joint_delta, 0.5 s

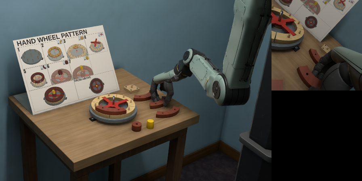R joints 19 2 88 24 -60 -42, 564 -72 20, 0 0 -100, 96 29 0, 25, tips 19 33 148, 30 77 150, 8 78 149, -13 49 77. Torso joints 839. Base. Camera -701 858 854, 75 -48 -45, -51 -86 6

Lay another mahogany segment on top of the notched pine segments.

R496496534492471513484t503529490i498486495m499486494r500501494 B500500500
